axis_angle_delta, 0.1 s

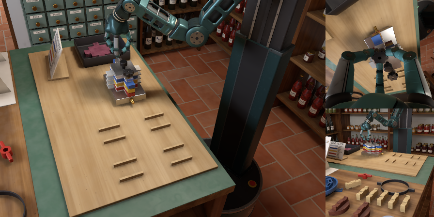R 389 -367 165, 0 0 -100, -27 96 0, 29, tips 0 -23 151, 20 11 151, -20 11 151. Base. Camera 1082 557 856, -55 -52 -65, -72 69 6

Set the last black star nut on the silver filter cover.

position: 0.2 0.1 -0.2; rotation: 0.95 0.31 -0.05 0.1; gripper: 1.4; thumb: 0.0 1.1 -0.4; index: -1.4 -0.8 -0.7; middle: 1.5 -0.9 -0.7
base: 0.0 0.0 0.0
